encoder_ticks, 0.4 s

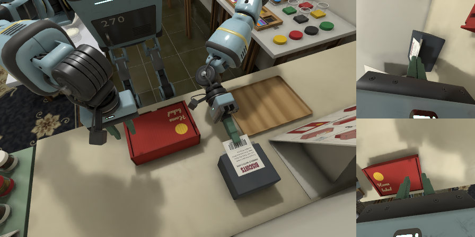R joints 136 13 -102 59 106 -89 45, 639 -101 153, 0 1 -100, 0 -100 -1, 30. L joints 127 30 -124 93 0 -56 29, 735 182 83, 97 -2 -24, -24 0 -97, 0. Torso joints 332. Base. Camera 913 -13 568, -53 11 -84, 33 94 -8
3590,2195,890,2721,3252,1035,2554,30,3492,2394,639,3103,2043,1407,2376,0,332,0,0,2048

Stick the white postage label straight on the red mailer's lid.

3590,2196,890,2722,3251,1036,2555,30,3526,2386,648,3073,2102,1449,2337,0,333,0,0,2048
